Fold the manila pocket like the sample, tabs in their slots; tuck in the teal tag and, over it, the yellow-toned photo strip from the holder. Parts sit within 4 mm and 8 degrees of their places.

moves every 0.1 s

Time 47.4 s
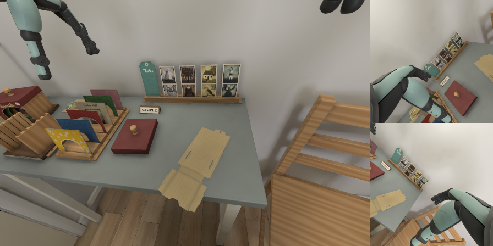C544 R526505273500600500525500597080t513490603i518589604m503590605e588489237 L453518310500600500476500403081t513510603i518411604m503410605e388518273 E516522

R501499499 L501498499
L501499499
hold
Re502499503 Le499497499
R500500499
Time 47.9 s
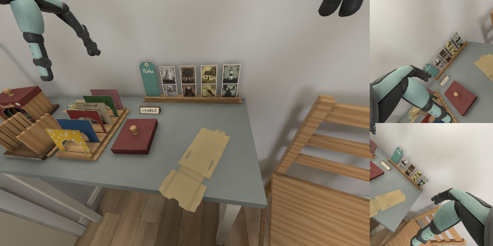C543 R526506274500600500525500597080t513490603i518589604m503590605e589489238 L453520311500600500475500403081t513510603i518411604m503410605e388518273 E516522

Re503496503 Le496493496
R501500499e504496502 L501501499e496492495
Re504494502 L501499499e495489493
Re504495503 Le495490494
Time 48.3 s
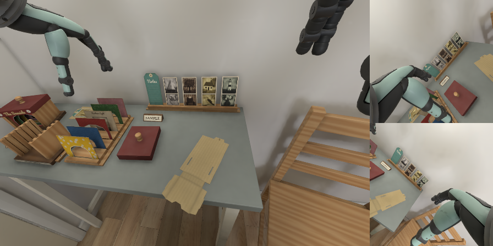C541 R527514278500600500525500597080t513490603i518589604m503590605e591494242 L454527315500600500475500403081t513510603i518411604m503410605e387522275 E516522

Re504493502 Le495488493
Re504493502 Le495486493
R501500499e504492501 Le495485492
Re504491500 Le495484492
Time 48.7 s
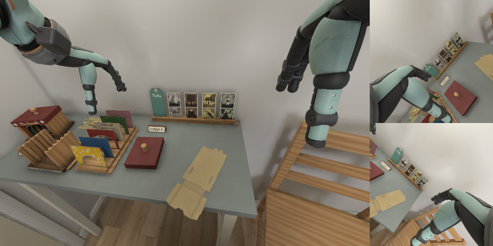C538 R529525284500600500526500597080t513490603i518589604m503590605e594501248 L456538322500600500475500403081t513510603i518411604m503410605e386527278 E516522

Re504492501 Le496485493
Re503491500 Le496484494
Re503491500 Le497484494
Re503491499 Le497484494
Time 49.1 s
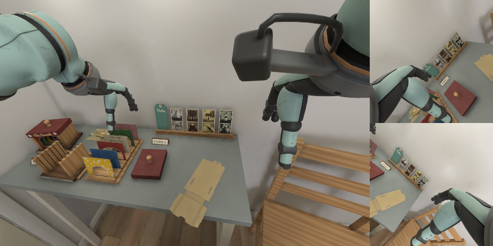C535 R531539291500600500526500597080t513490603i518589604m503590605e597510254 L458552329500600500474500403081t513510603i518411604m503410605e386532282 E516522

Re502492499 Le498485495
Re502492499 Le498487496
Re502491499 Le499487497
Re502491498 Le499486497
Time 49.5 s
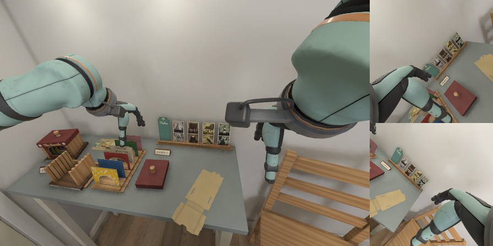C532 R533550298500600500526500596080t513490603i518589604m503590605e600517260 L460563336500600500474500403081t513510603i518411604m503410605e387537286 E516522

R500499498e501492498 Le499487498
Re501493499 L500498498e499489498
R501498499e501492499 Le500489498
Re501491498 L501498499e500487498
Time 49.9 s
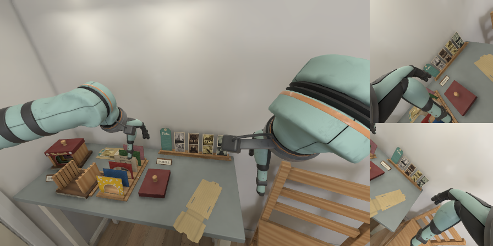C530 R535561303500600500527500596080t513490603i518589604m503590605e602523264 L462574341500600500474500404081t513510603i518411604m503410605e388542290 E516522

Re501492498 Le500488499
R501499498e501493499 Le500490499
Re501494499 Le500491499
Re500495499 Le501493499
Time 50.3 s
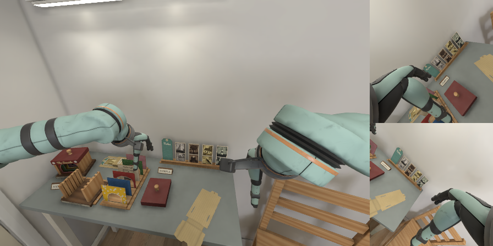C528 R536571308500600500527500596080t513490603i518589604m503590605e603530269 L464584347500600500474500404081t513510603i518411604m503410605e389547294 E516522

Re500496499 L500498498e501495500
R501497499e500496499 Le500496500
L501496499
Re500499500 Le501498501
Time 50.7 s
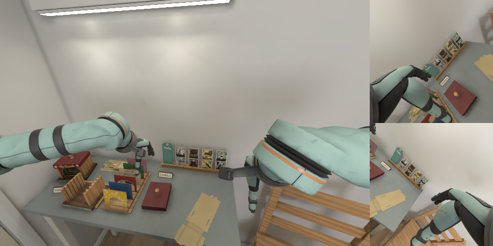C527 R537575310500600500527500596080t513490603i518589604m503590605e604532270 L464588348500600500474500404081t513510603i518411604m503410605e389549296 E516522

hold
hold
hold
hold
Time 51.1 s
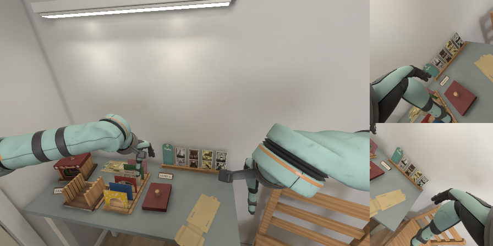C527 R537576310500600500527500596080t513490603i518589604m503590605e604533270 L464589349500600500474500404081t513510603i518411604m503410605e390549296 E516522

hold
hold
E496509
E486532
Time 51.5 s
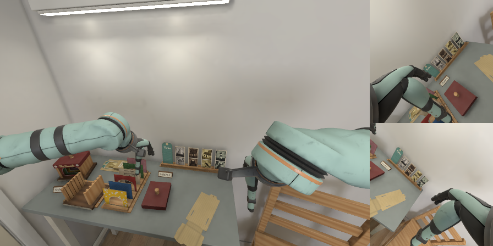C528 R536575311500600500526500597080t513490603i518589604m503590605e603532271 L463589348500600500474500403081t513510603i518411604m503410605e389549295 E515523

E472564
E460590
E456598
E462584
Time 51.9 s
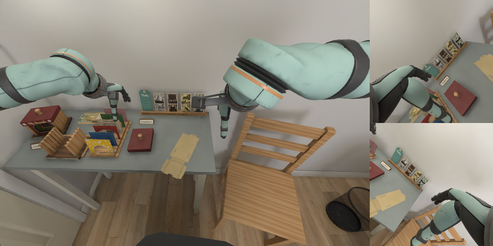C549 R522567318500600500510500600080t513490603i518589604m503590605e595524290 L444580344500600500491500400081t513510603i518411604m503410605e379541279 E506544

E476554
hold
hold
hold
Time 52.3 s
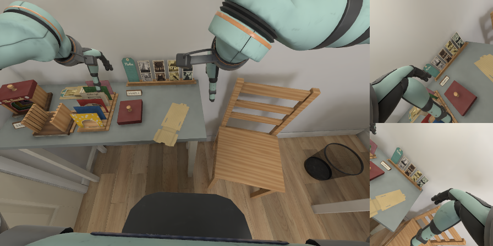C557 R516564321500600500504500600080t513490603i518589604m503590605e591521298 L437577342500600500497500400081t513510603i518411604m503410605e376538274 E502552

hold
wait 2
B500501499
B502507493
L500498499 B505518481
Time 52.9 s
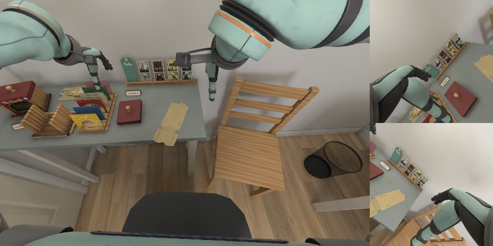C557 R516564321500600500504500600080t513490603i518589604m503590605e590521298 L437577342500600500497500400081t513510603i518411604m503410605e375538274 E502552

B508530468
B511541456
B515550448
B517556442
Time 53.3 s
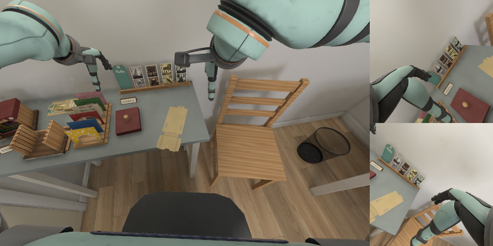C557 R516564322500600500504500600080t513490603i518589604m503590605e591521300 L436577343500600500497500400081t513510603i518411604m503410605e378538270 E502552

B518559438
B517558438
B516555441
B515549447
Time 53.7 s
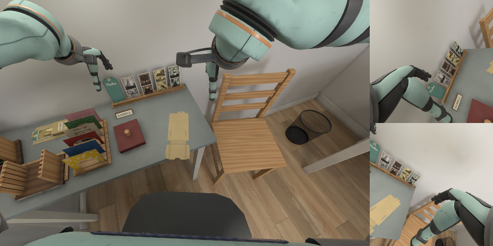C557 R517564321500600500504500600080t513490603i518589604m503590605e593521299 L437578342500600500497500400081t513510603i518411604m503410605e379538270 E502552

B512540457
B509530468
B505518481
hold
